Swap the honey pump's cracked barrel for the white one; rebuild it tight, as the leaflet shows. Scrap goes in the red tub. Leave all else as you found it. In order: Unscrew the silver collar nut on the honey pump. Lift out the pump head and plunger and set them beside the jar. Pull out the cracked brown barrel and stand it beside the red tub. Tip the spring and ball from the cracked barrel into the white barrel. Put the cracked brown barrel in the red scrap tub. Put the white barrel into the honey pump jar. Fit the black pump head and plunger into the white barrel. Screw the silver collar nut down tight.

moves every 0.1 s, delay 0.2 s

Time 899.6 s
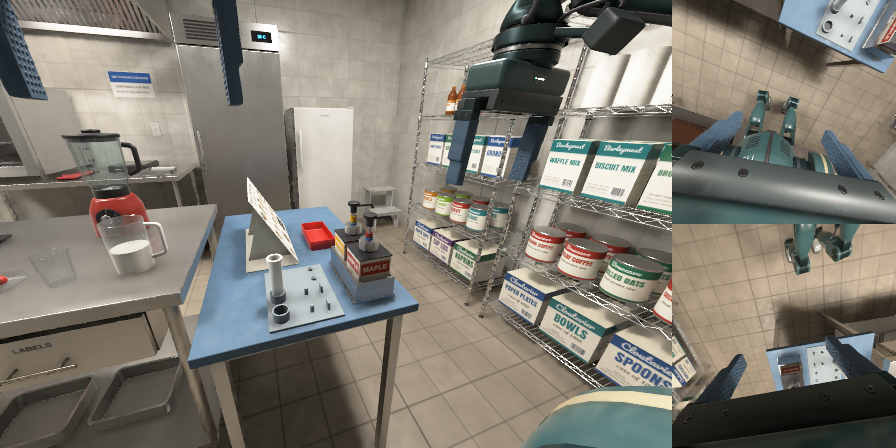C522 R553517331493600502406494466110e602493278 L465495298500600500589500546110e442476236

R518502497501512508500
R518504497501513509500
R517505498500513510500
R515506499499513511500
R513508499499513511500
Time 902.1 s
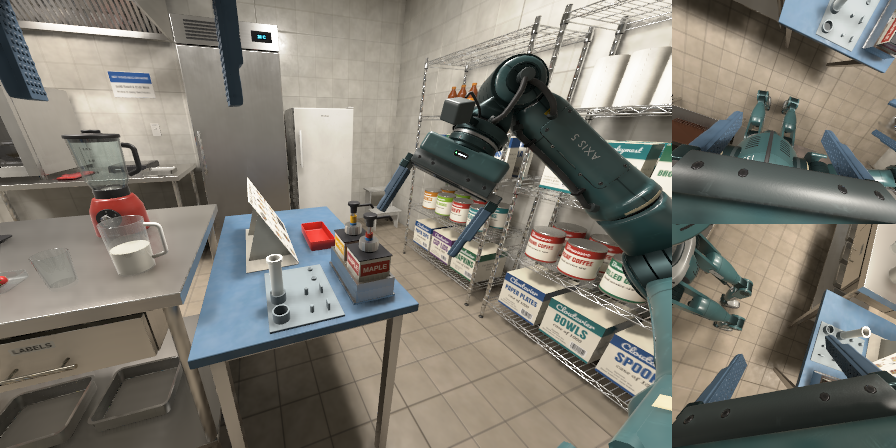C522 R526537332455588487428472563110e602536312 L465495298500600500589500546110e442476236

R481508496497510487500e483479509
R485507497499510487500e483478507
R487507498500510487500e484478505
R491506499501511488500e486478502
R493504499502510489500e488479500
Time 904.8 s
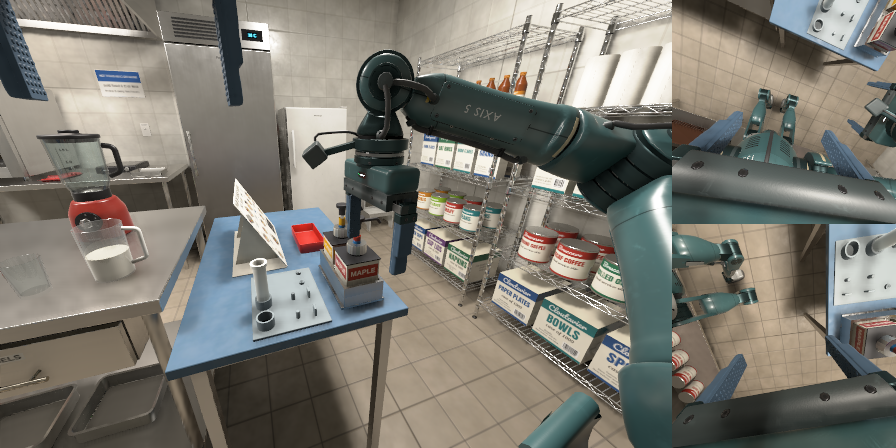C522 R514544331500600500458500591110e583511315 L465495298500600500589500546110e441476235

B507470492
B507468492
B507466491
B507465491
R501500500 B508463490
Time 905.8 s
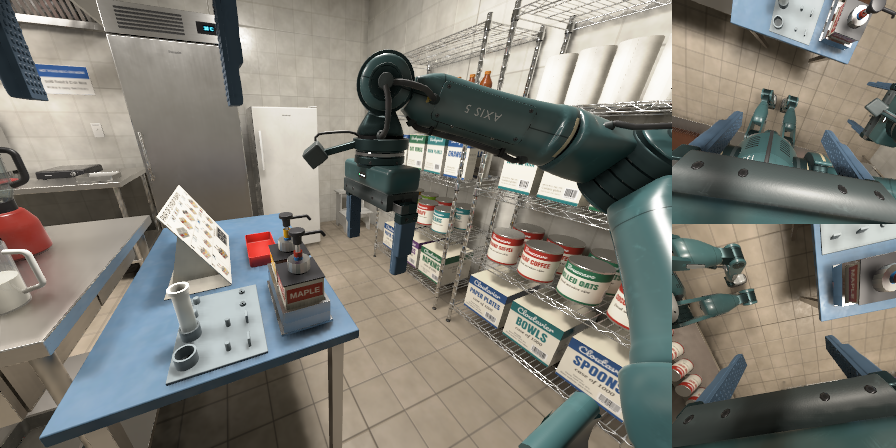C522 R514544331500600500458500591110e582511315 L465495298500600500589500546110e441476235

B508460490
B508460490
B509461489
B509462490
B508463490
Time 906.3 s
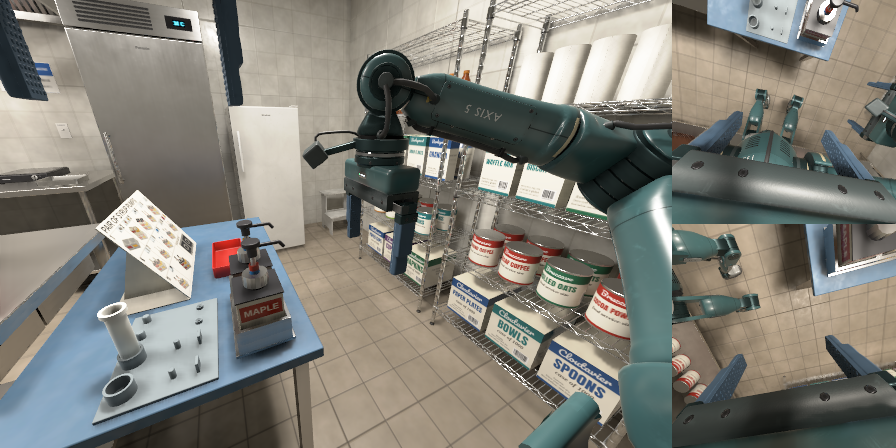C522 R514544331500600500458500591110e584511316 L465495298500600500589500546110e442476236

B507464491
B507466491
B507468491
B507470492
B506473493
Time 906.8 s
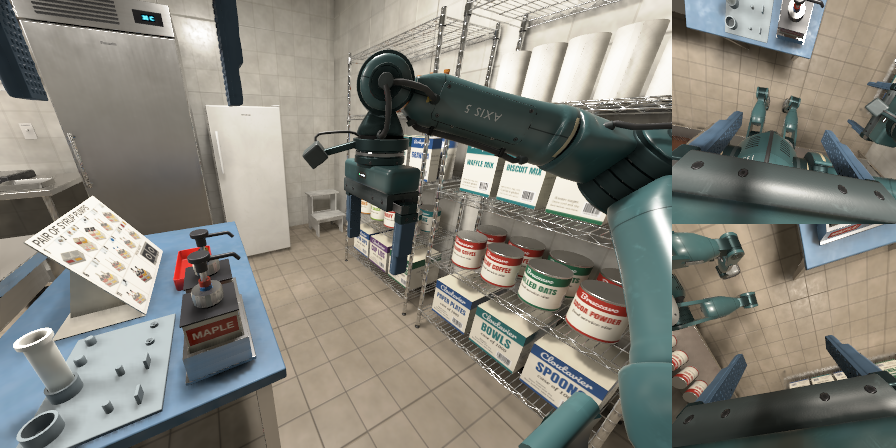C522 R514544331500600500458500591110e584511316 L465495298500600500589500546110e442476236

B505475494
B505478494
B504481495
B504484495
B503487496
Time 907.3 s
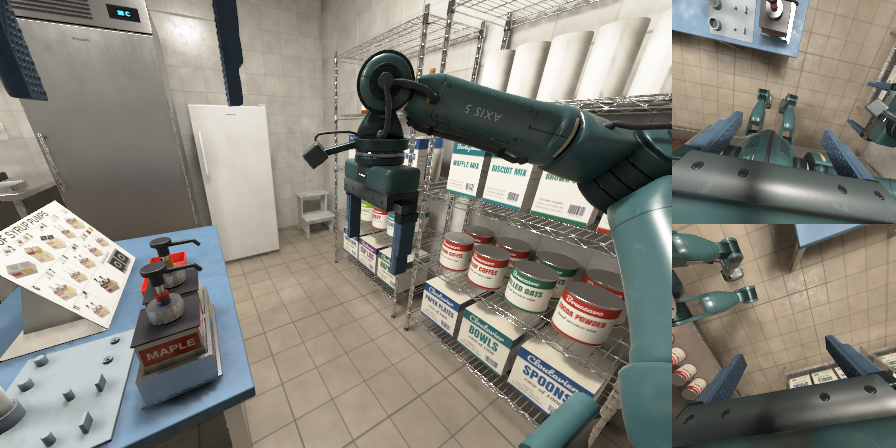C522 R514544331500600500458500591110e584511315 L465495298500600500589500546110e442476236

B502490497
B501493499
B501496499
B501498500
B501498503
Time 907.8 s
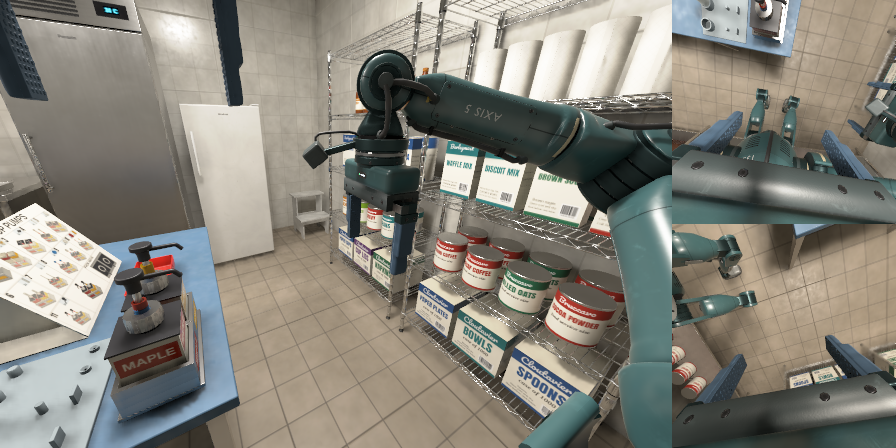C522 R514544331500600500458500591110e584511315 L465495298500600500589500546110e442476236

B501496506
B502493509
B503490512
B504487516
B505485519
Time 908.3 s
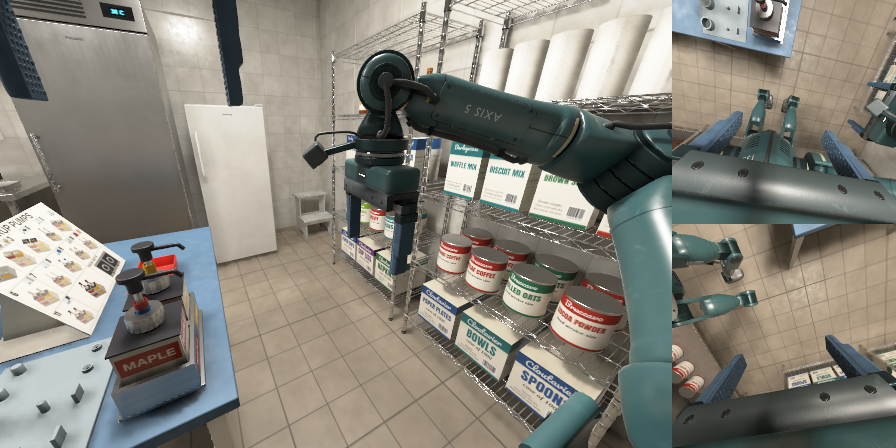C522 R514543331500600500458500591110e584511316 L465495298500600500589500546110e442476236

B505483522
B506481525
B507479528
B508477530
B509475533
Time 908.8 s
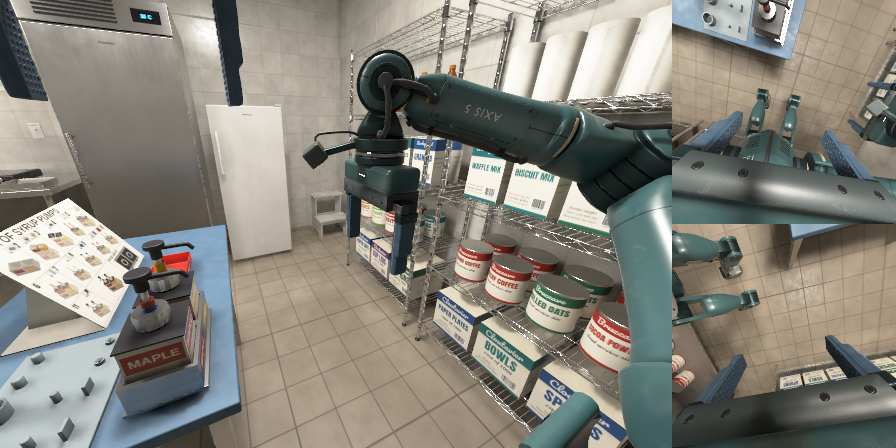C522 R514543331500600500458500591110e584511316 L465495298500600500589500546110e442476236

B509473535
B510472538
B510470540
B511468542
B512467544
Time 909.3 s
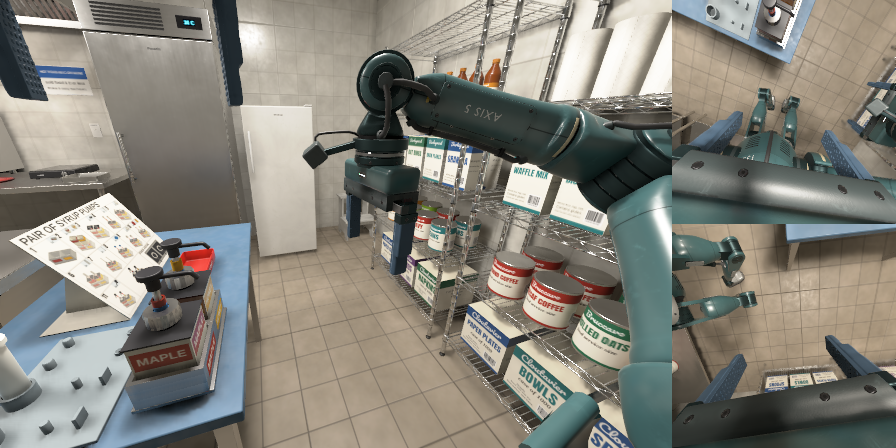C522 R514544331500600500458500591110e585511313 L465495298500600500589500546110e441476236

B512465546
B513464548
B513463549
B514462550
B514461551
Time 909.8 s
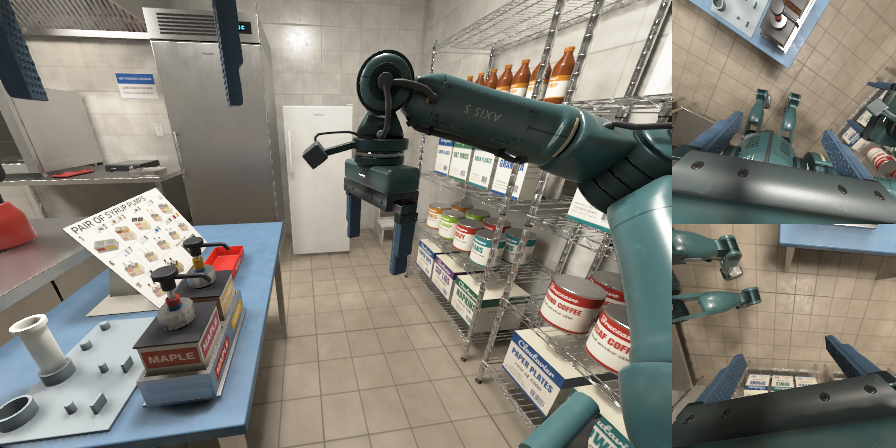C522 R514544331500600500458500591110e584511316 L465495298500600500589500546110e442476236

B514461553
B514461553
B514460554
B515459554
B515459554
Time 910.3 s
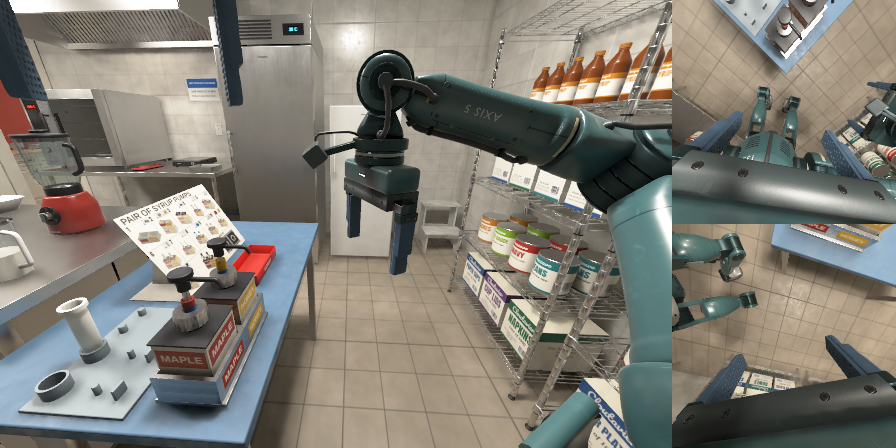C522 R514543331500600500458500591110e584511316 L465495298500600500589500546110e442476236

B515460553
B514460553
B514460553
B514460553
B514461552
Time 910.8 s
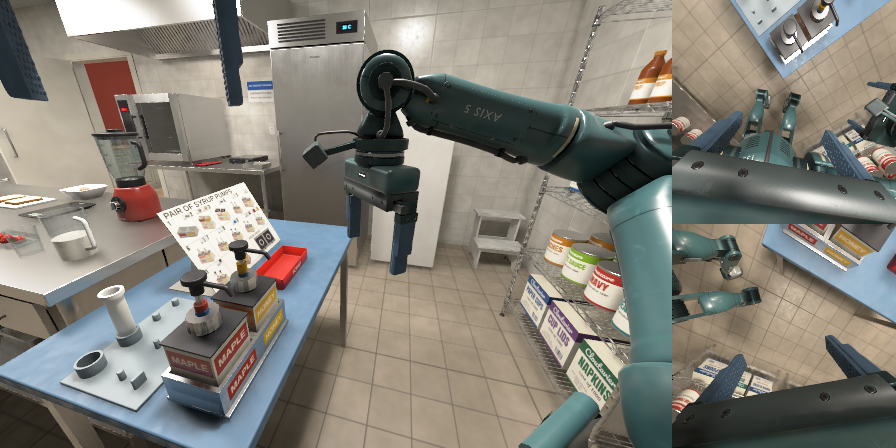C522 R514544331500600500458500591110e585511313 L465495298500600500589500546110e441476236

B513462550
B513463549
B513464548
B513465546
B512467544
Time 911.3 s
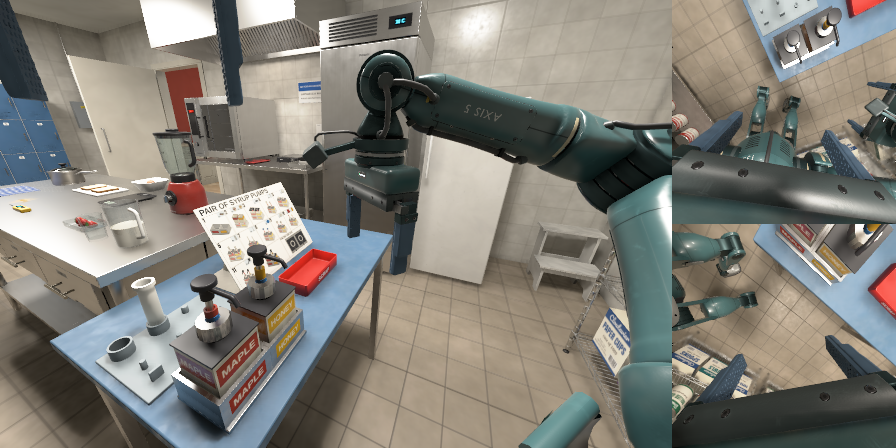C522 R514544331500600500458500591110e584511316 L465495298500600500589500546110e442476236

B511468543
B510470541
B510471538
B509473536
B509475533
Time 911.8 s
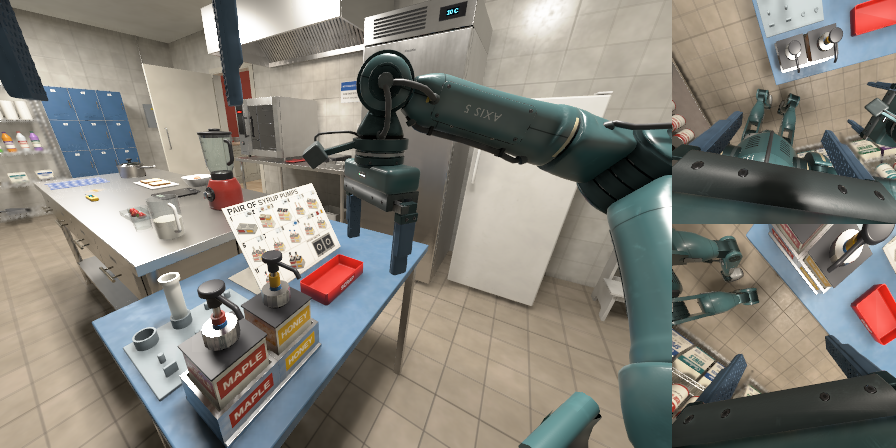C522 R514544331500600500458500591110e584511313 L465495298500600500589500546110e441476236

B508477531
B507478528
B506481525
B505483522
B505486519
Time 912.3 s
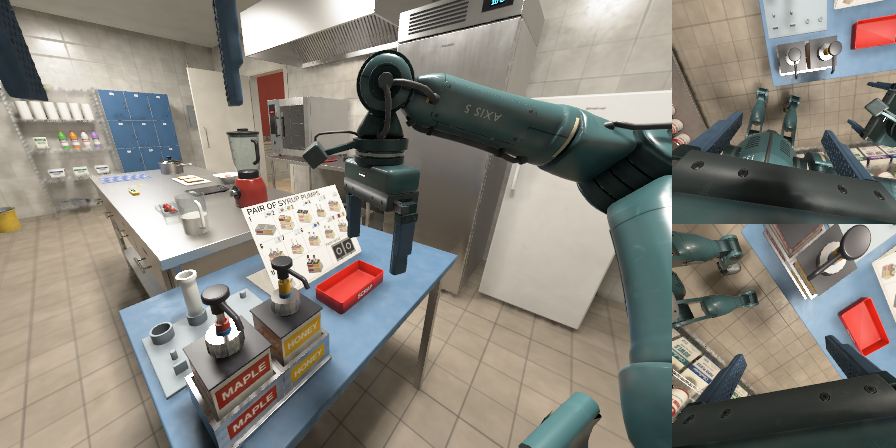C522 R514544331500600500458500591110e584511314 L465495298500600500589500546110e442476236

B504488516
B503490513
B502492510
B502495507
hold
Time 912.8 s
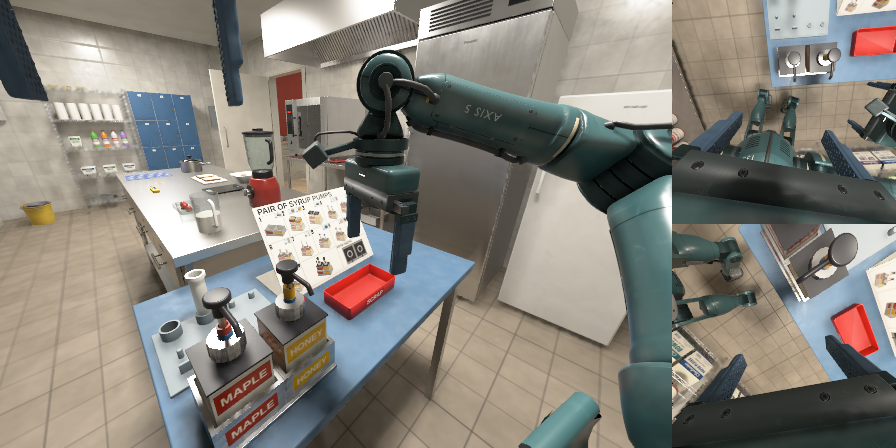C522 R514544331500600500458500591110e584511316 L465495298500600500589500546110e442476236

hold
hold
hold
hold
hold
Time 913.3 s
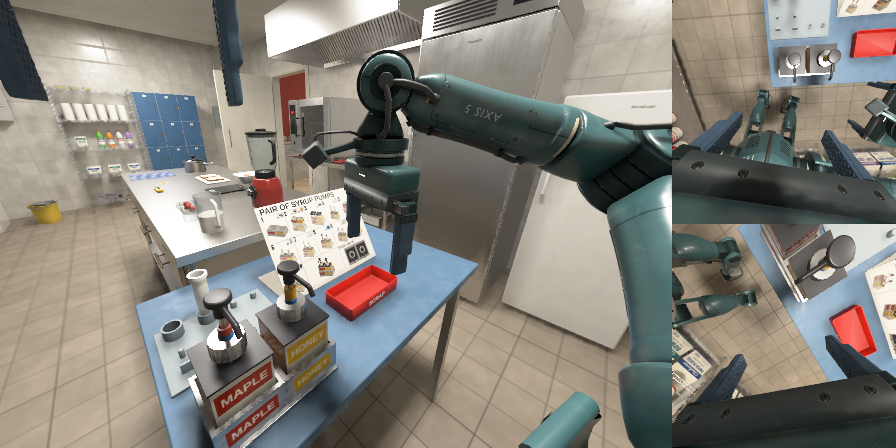C522 R514544331500600500458500591110e584511316 L465495298500600500589500546110e442476236

hold
R495501502500507500497
R489502504500515500500
R483503506500524500493
R479504507500532500490
R478505508500538500500e481488502
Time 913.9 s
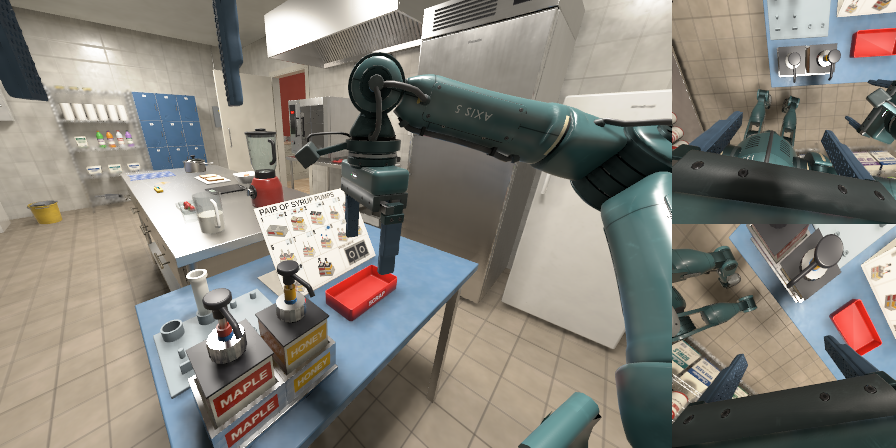C522 R510544332500600500477500597102e581509317 L465495298500600500589500546110e442476236

R478505508500540501496e481488501
R479504508500541501500e482489500
R480504507500541500497e481490500
R480503507500541500500e481490500
R480504507500541501497e481490499
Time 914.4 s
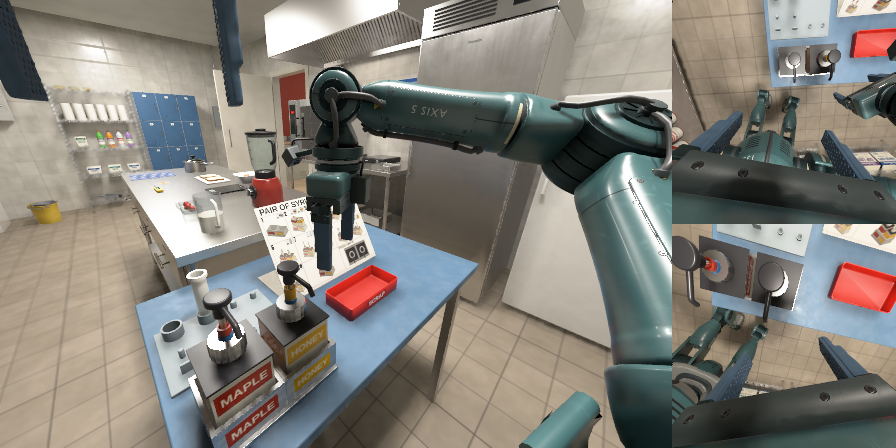C522 R499547336500600500548500588090e570503317 L465495298500600500589500546110e442476236

R480504507500541501500
R481504507500541500495
R480504508500541500500
R479505508500540500495
R478505508500538500500
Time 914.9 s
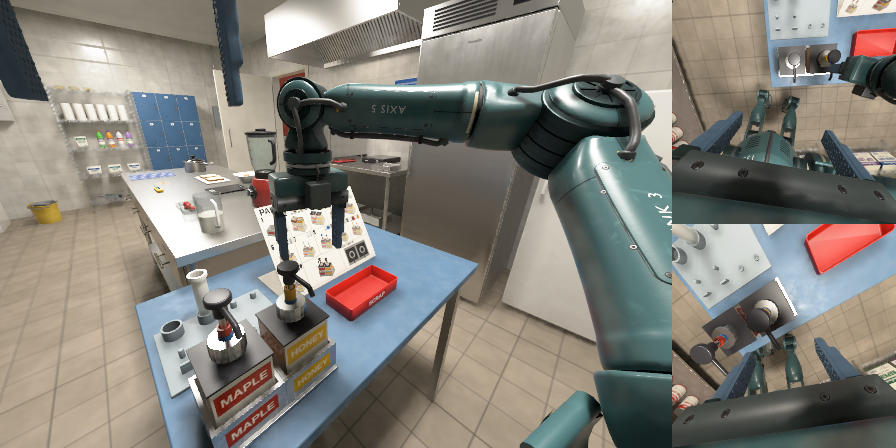C522 R489548340500600500593500538082e562500317 L465495298500600500589500546110e442476236

R479504507500535500497e475493497
R482503506500527500500e480495496
R487502504500518501500e486498498
R494502502500509501500
R498500501
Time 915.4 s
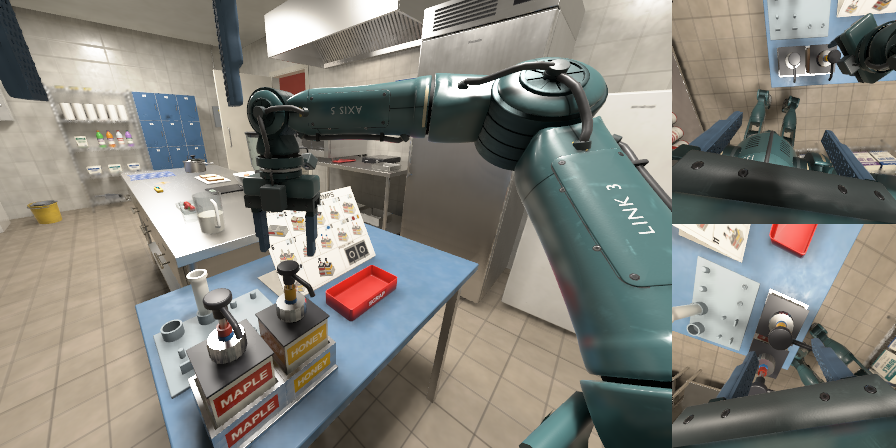C522 R479550344500600500597500476074e548496316 L465495298500600500589500546110e443476236

hold
hold
R501509501
R503519502
R503530502
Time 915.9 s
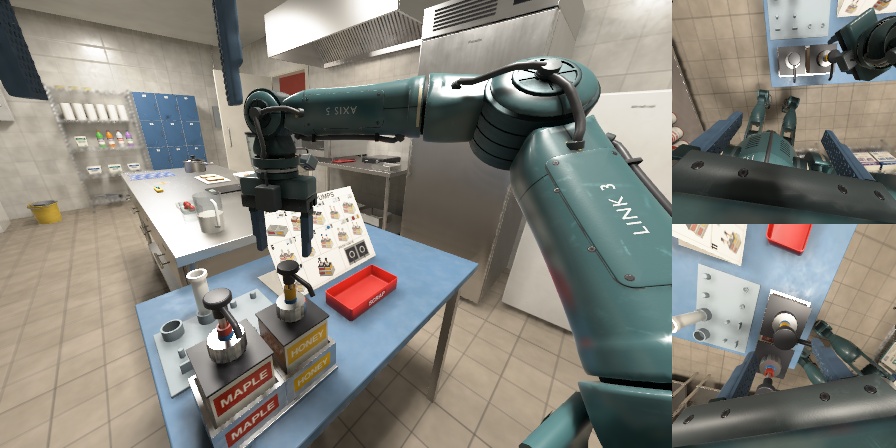C522 R478552344500600500596500473074e548497316 L465495298500600500589500546110e442476236

R501536501
R500541501
R500540501
R500533500
R500525500
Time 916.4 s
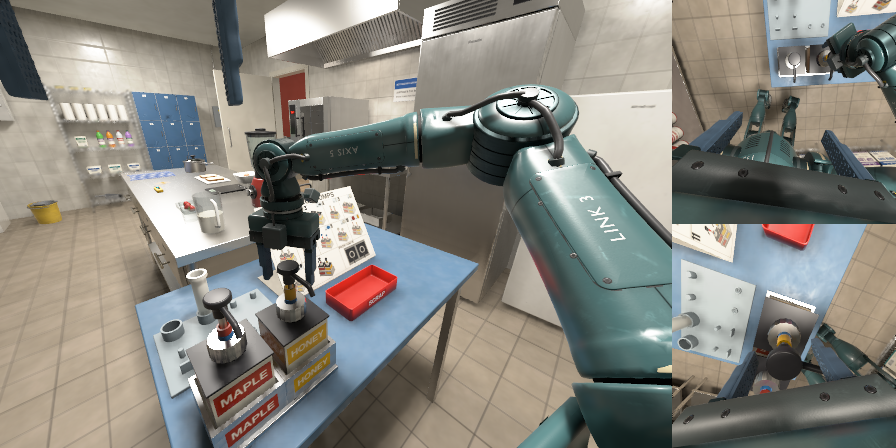C522 R479569345500600500596500474074e549501320 L465495298500600500589500546110e442476236

R500517500
R500512500
R500506500
hold
hold
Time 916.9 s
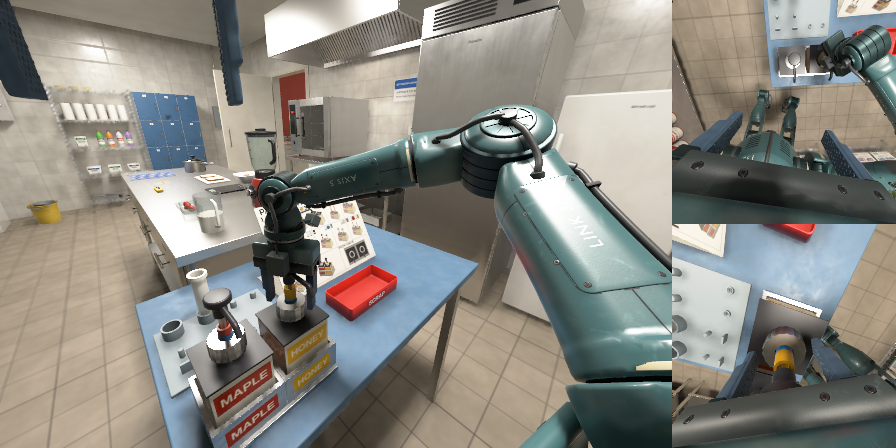C522 R479579345500600500596500474074e548506322 L465495298500600500589500546110e442476236

R500501500500500500490
R500500499500500500471
hold
hold
hold
hold
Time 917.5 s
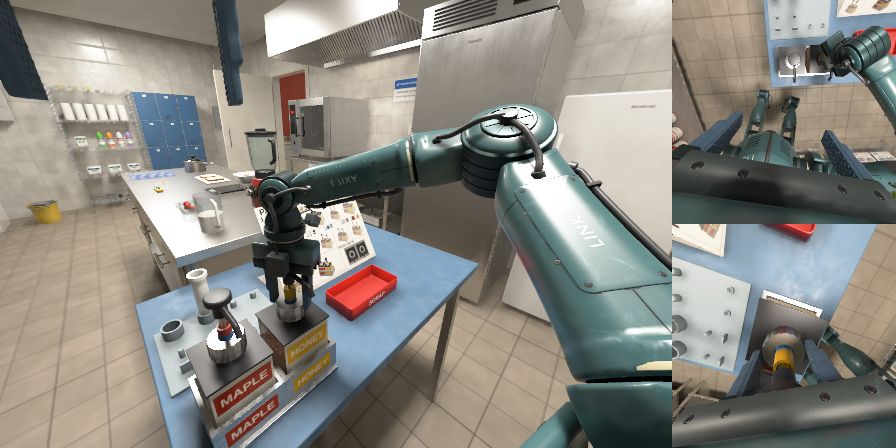C522 R479579345500600500596500474057e548506322 L465495298500600500589500546110e442476236

R500500500500495500500e498498499
R500500500500490500500
R500500500500484500500
R500500500500479500500
R500500500500472500500
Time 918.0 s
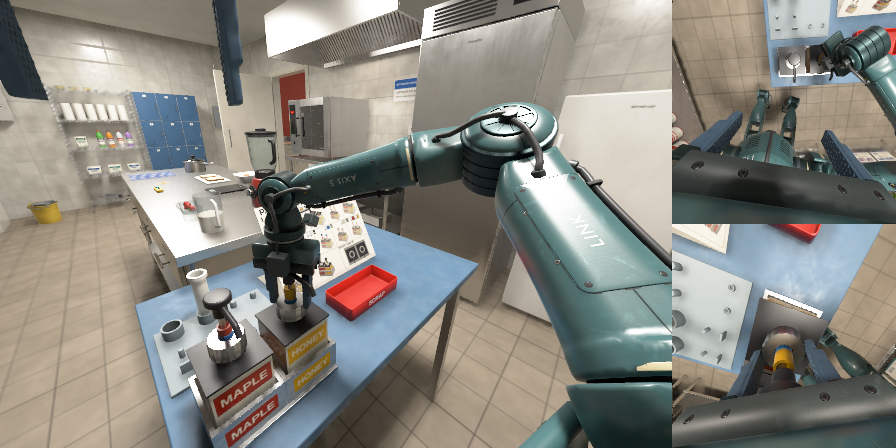C522 R479579345500600500598500482056e548506322 L465495298500600500589500546110e442476236

R500500500500465500500
R500500500500457500500
R500500501500451500500
R500500501500448500500e502508504
R500500501501447500500
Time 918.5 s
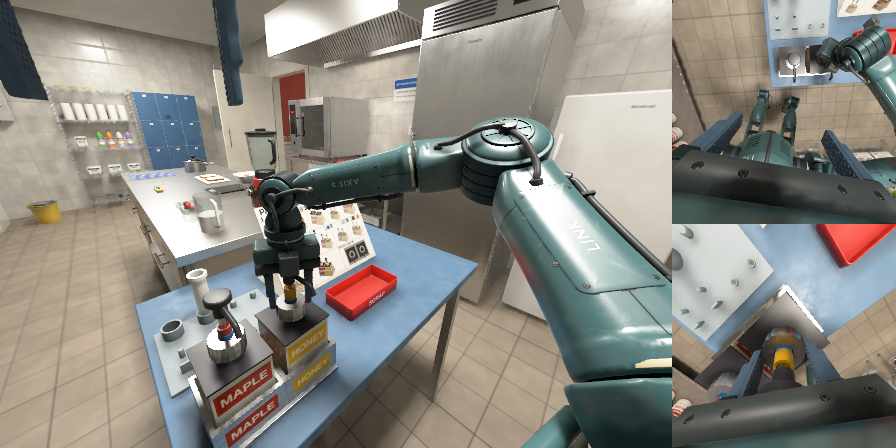C522 R479579344500600500594500535056e550509324 L465495298500600500589500546110e442476236

R500500500501447500500
R500500500501448500505
R500500500501448500500
R500500501501451500500e501506503
R500500500500468500500
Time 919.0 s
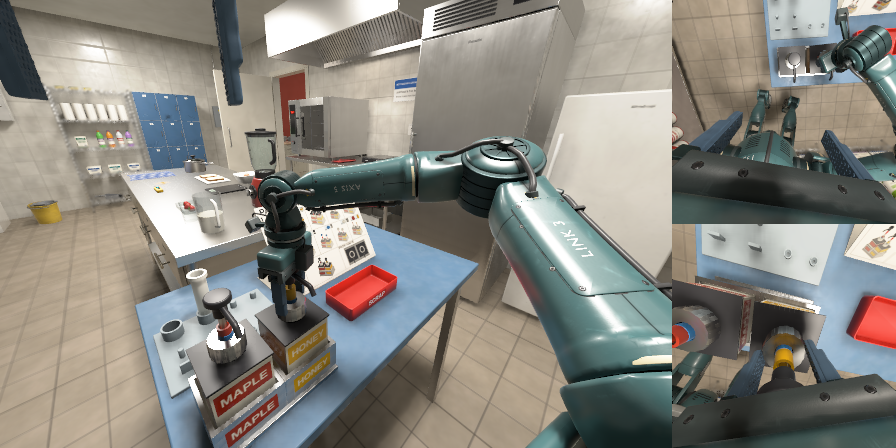C522 R479579344500600500516500599057e552516327 L465495298500600500589500546110e442476236

hold
hold
R500500500501500500500
hold
hold
R500500500500524500510 L495508505502502499500
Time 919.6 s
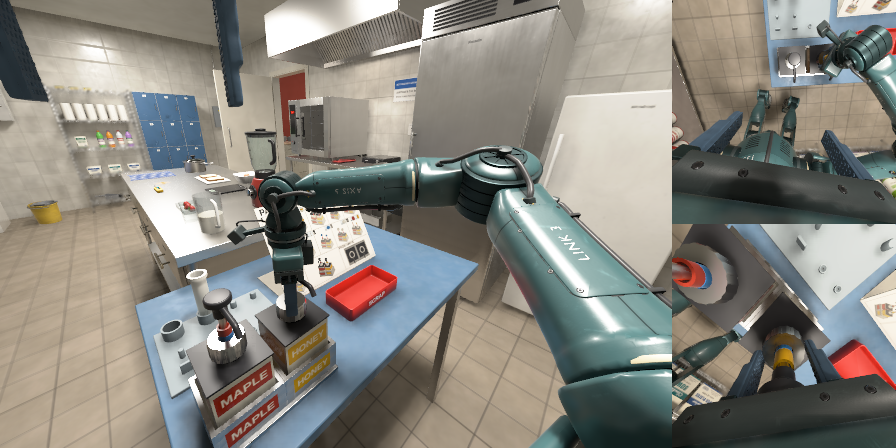C522 R479579344500600500478500598057e552517328 L465495298500600500589500546110e442476236

R500499500500548500507 L490517511505505498494e474502498
R499499500500557500500 L484526516508508496500e457507499
R499500500500558500500 L481531520511511495494e447513501
R500501500500559500500 L480532522514513495500e443519501
R500500500500559499500 L480532522516514495497e447521496
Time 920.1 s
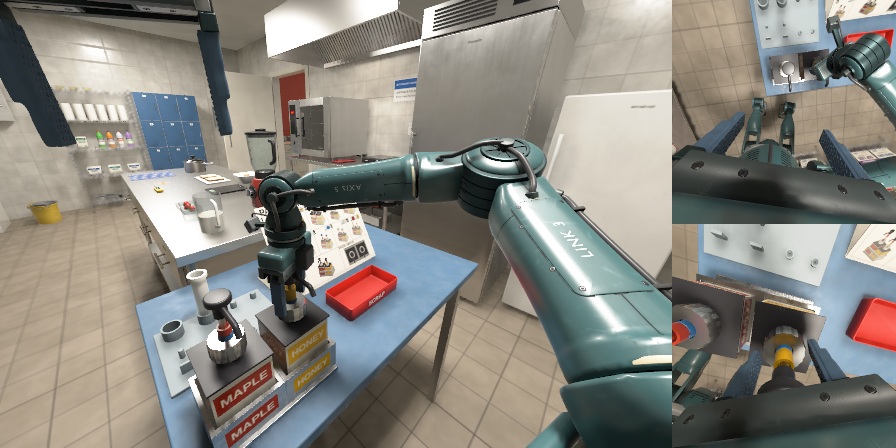C522 R479579345500600500552500586064e551513326 L459505304505599510593492535102e427478236

R500500500500558500500e494487493 L480532523519514495500
R500500500500558500500 L481531523521514495497
R500500500499558500500 L481530523522514495500
R499500500499550500488 L481530523523514496500
R500500500500510500500 L480531524525514497500
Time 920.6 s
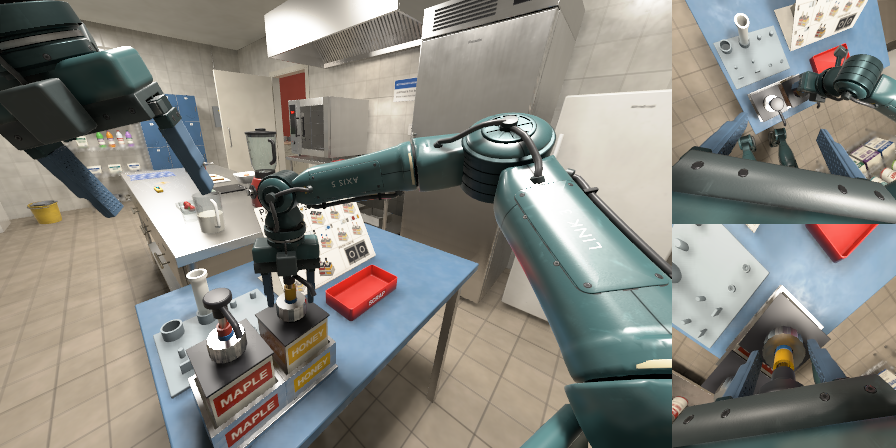C522 R479579345500600500600500496064e549507323 L449522317520589541597476504096e401490231

R500500500501466500500e502504503 L480530523525513498495e465532486
R500500500500444500500 L480529523525511500500
R500500500500439500500 L480529522524510501500
R500500500500439500500 L480530522523509501500
R500500500501439500500e504510505 L479530521521508502496
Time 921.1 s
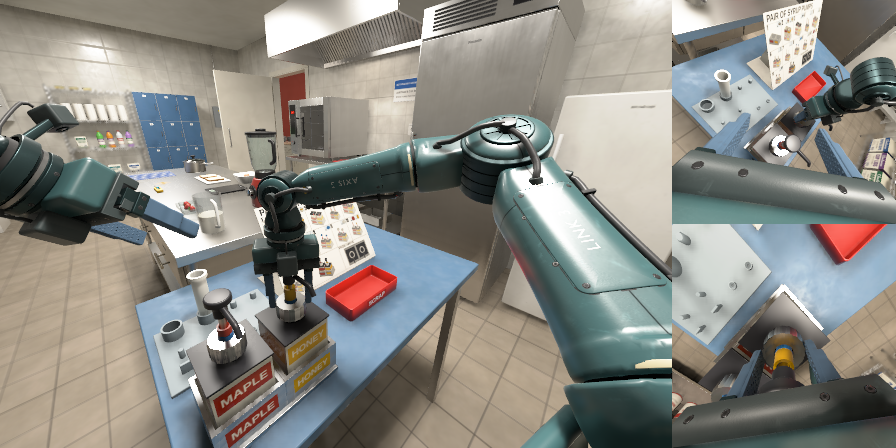C522 R479579344500600500591500542057e550510325 L438538329534564569594481471091e383508225

R500500501501439500500 L479530521519507503500
R500500501500439500500 L479530520517506503497
R500500501500439500500 L478531520513504502500
R500500500501447500510e502506502 L478532520509502502500
R500500500500489500507 L478533520505501501500
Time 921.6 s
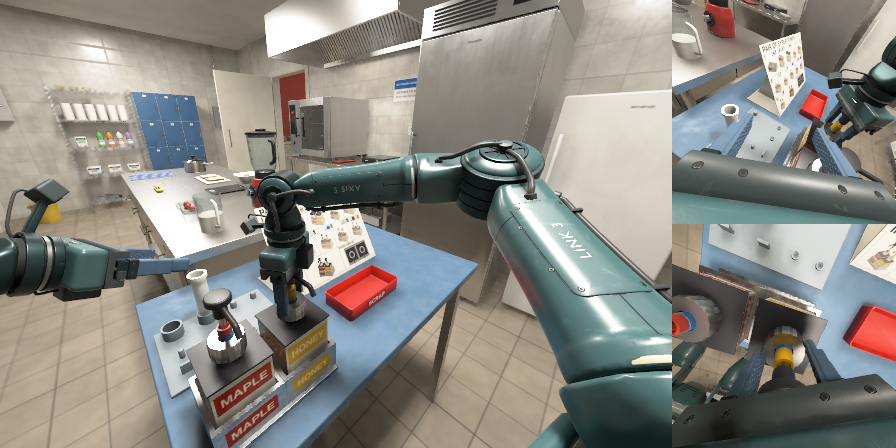C522 R479579345500600500501500600057e551516328 L427555339541541581590497456084e375527226

R500500500500534500500 L478533519502500500495e499531511
R500500500500556500500 L477534519
R500500500500561500500 L478533519500500500497
R500500500500561500500e497488495 L479534519
R500500500500561500500 L478534519500500500496
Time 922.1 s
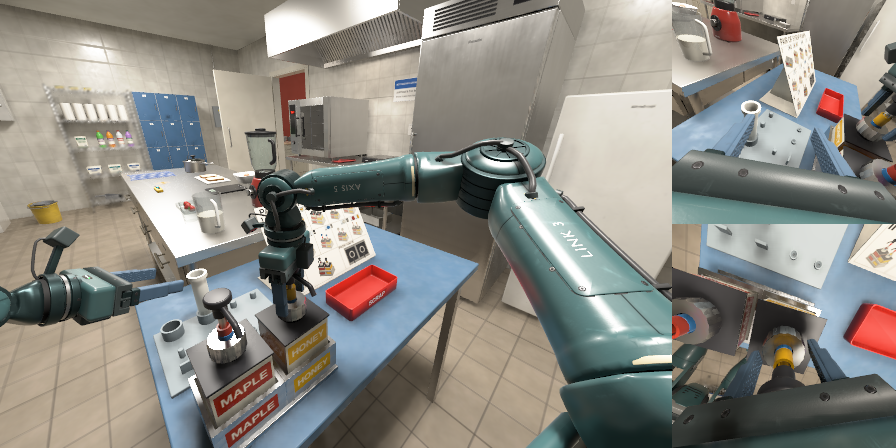C522 R479579345500600500547500588064e551513326 L416572350542538583589500455076e375546232

R500500499500561500500 L479534519
R500501500500561500500e495488493 L479533518
R499500500500561500500 L483527514
R500499500500552500488 L487519510
R500499500500511500500 L493509506
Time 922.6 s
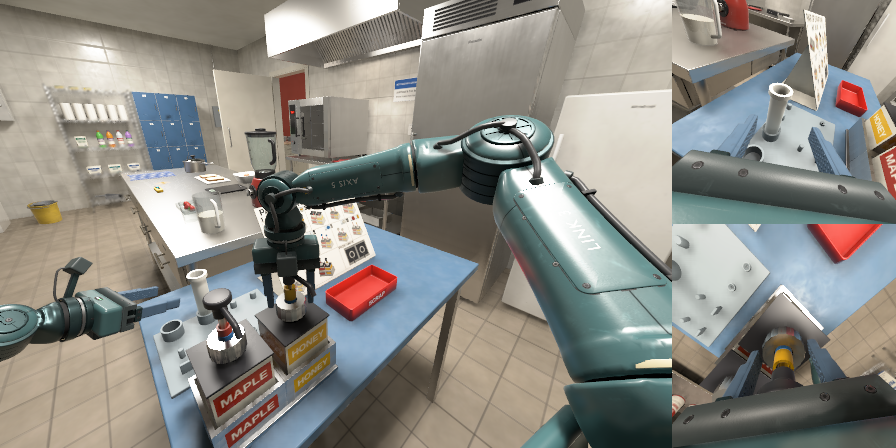C522 R479579345500600500600500496064e549507323 L405590359543538582589499454072e380562239

R500500500500466500500 L498503502
R500500500500444500500e504510506
R500500500500439500500 L500501500500499500500
R500500500500439500500 L500500500
R500500500500439500500
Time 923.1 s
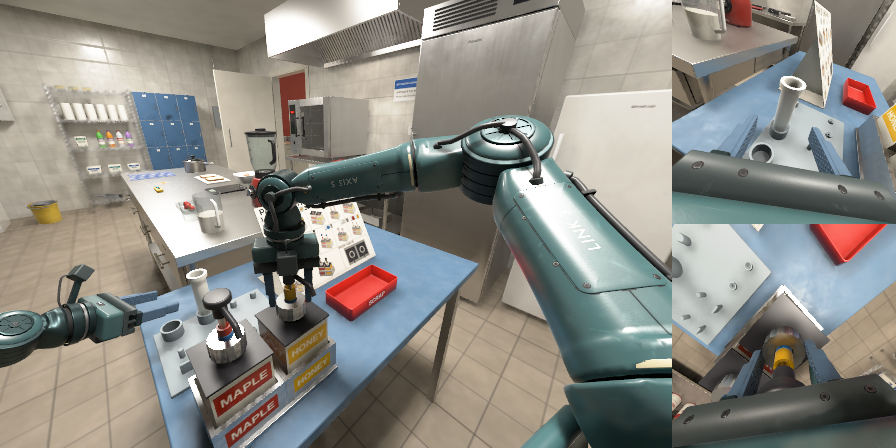C522 R479579345500600500595500532057e549508324 L403592360542538583589500455072e381565240

R500500500500439500500e503509504
R500500500500439500500
R500500500500439500500
R500500500500447500510
R500500500500489500507
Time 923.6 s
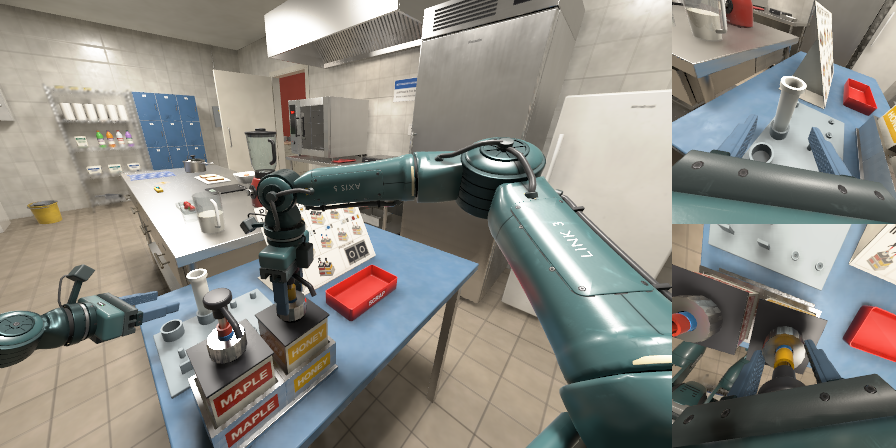C522 R479578344500600500501500600057e551516327 L403592360542538583589500455072e381565240

R500500500500534500500e499492497
R500500500500556500500
R500500500500561500500
R500501500500561500500e498489494
R500500500500561500500
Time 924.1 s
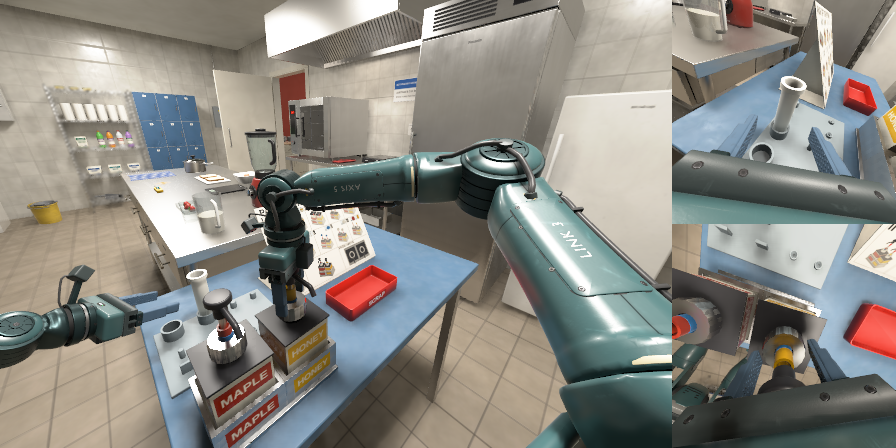C522 R479579345500600500547500588064e551514327 L403592360542537583589500455072e381565240

R500499499500561500500
R500500500500561500500e496487494
R500501500500561500500
R500500500500552500488
R500500500500511500500
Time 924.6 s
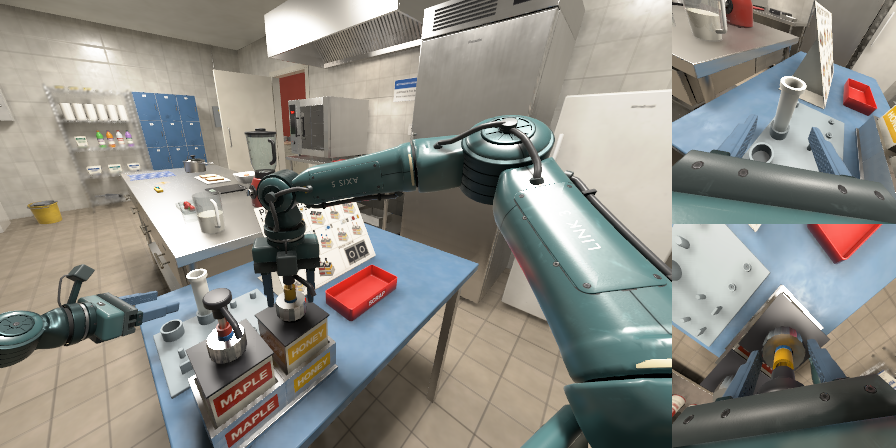C522 R479579345500600500600500496064e549507323 L403592360542538583589500455072e381565240

R500499500500466500500
R500500500500444500500e504510505
R500500500500439500500
R500499500500439500500
R500499500500439500500
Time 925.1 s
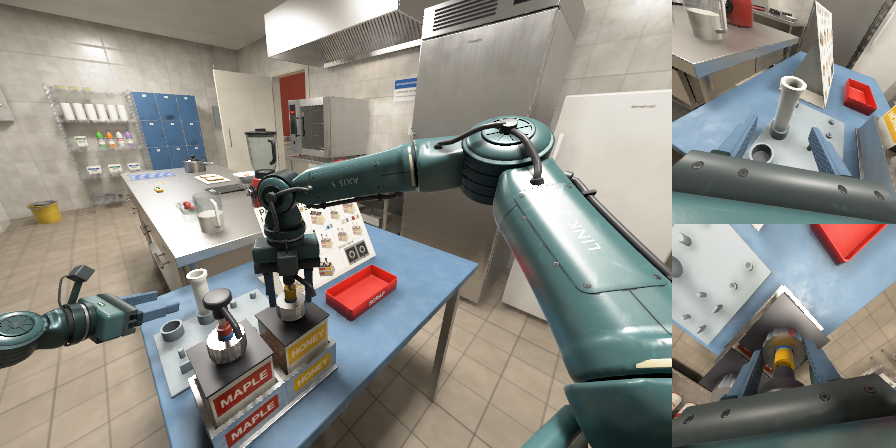C522 R479578345500600500591500542057e550510325 L403592360542537583589500455072e381564240

R500499500500439500500e503510505
R500499500501439500500
R500499500501439500500
R500500500500444500500e502508503
R500500501500464500500
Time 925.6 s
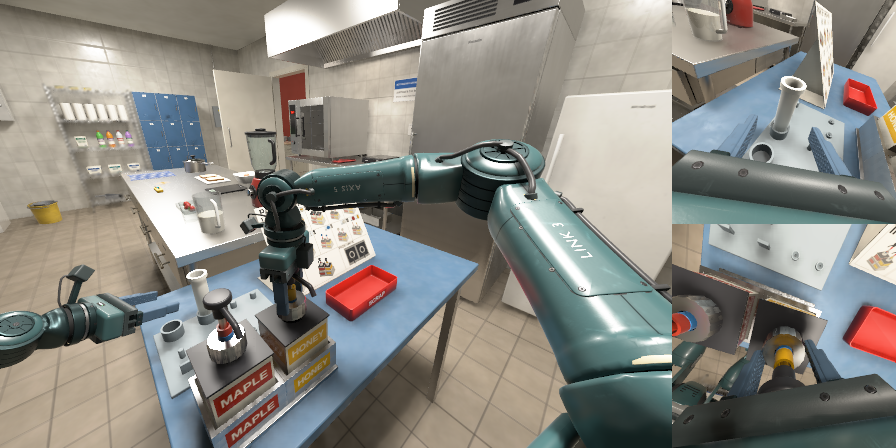C522 R479579344500600500512500599057e551515327 L403592360542538583589500455072e381565240

hold
hold
hold
R500500500501524500510 L504503506500500500496
R500500500500549500507 L508507513500500500492
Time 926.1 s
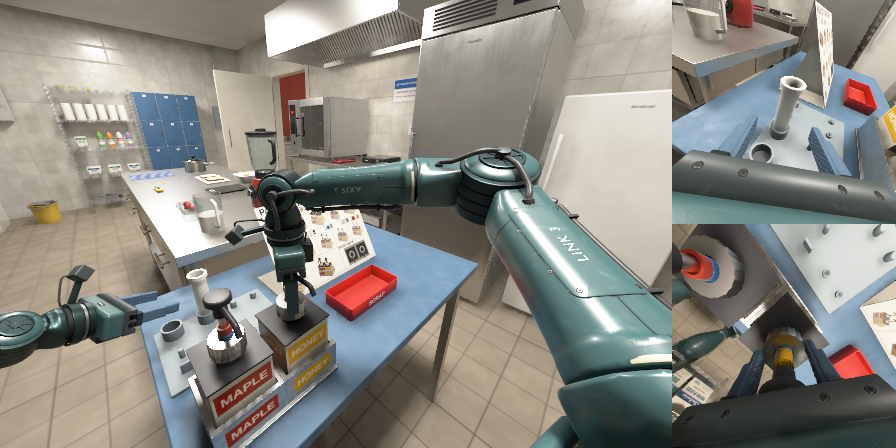C522 R479578345500600500470501595057e551517328 L403592360542538583589500455072e381565240

R500500500500560500500e498489495 L512510518
R500500500500561500500 L512510520500500500496
R500500499500561500500 L513508520
R500500499500561500500e497488495 L512506520500500500495e517500521
R500500500500561500500 L511503520
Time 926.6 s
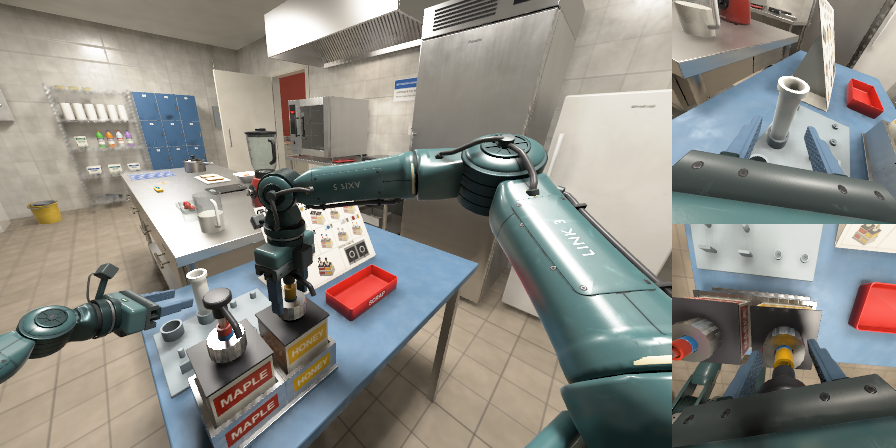C522 R479578345500600500556500583064e551513326 L408596368542537583589500455060e386567247

R500500500500561500500 L511500520500500501497
R500501500499561500500e495488493 L510501518
R500500500499552500488 L507500515500499500460
R500499500500511500500 L504500508500499500460
R500499500501466500500 L501498503500500500460
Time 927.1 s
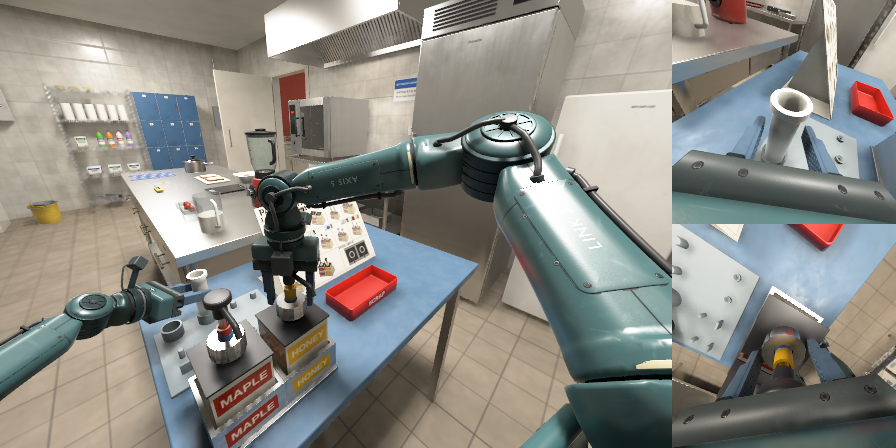C522 R479579345500600500599500486063e549507323 L414597378542538582589500455047e396567258

R500499500501444500500 L500492501500500500466
R500499500500439500500 L500484500
R500499500500439500500e503510505 L500477499
R500499500500439500500 L499474499
R500499500500439500500 L500476500
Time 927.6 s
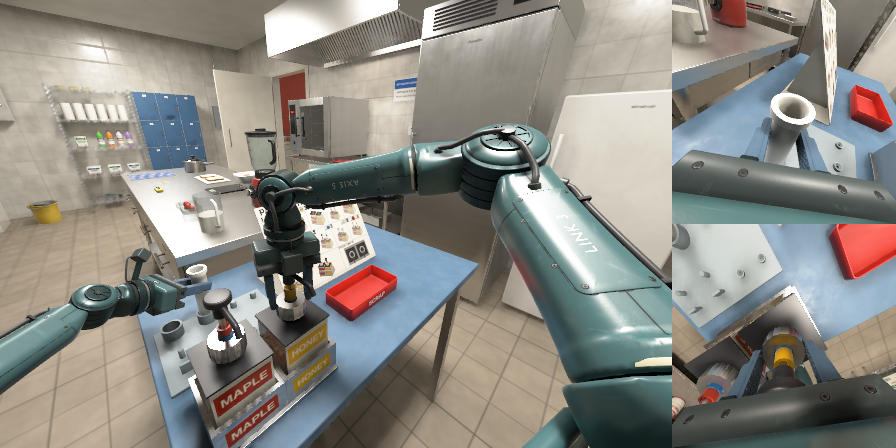C522 R479578344500600500579500561057e550511325 L414592380542538583589500455033e396564259

R500499501500439501500 L501482500
R500499500500439501500e503507503 L500489500
R500499500501447500510
R500499500500489500507
R500500500500534500500
